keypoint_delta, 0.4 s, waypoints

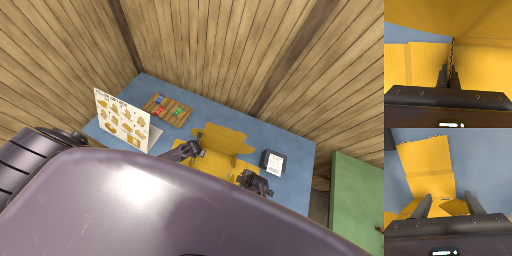R 262 790 107, 4 98 17, -39 17 -91, 69. L 30 861 294, 10 97 23, 92 0 -40, 3. Base. Camera 878, 0 88 48, 100 0 0

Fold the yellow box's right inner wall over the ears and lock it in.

R532495503484507486488495498 L498506499495501498504501495 B500500500
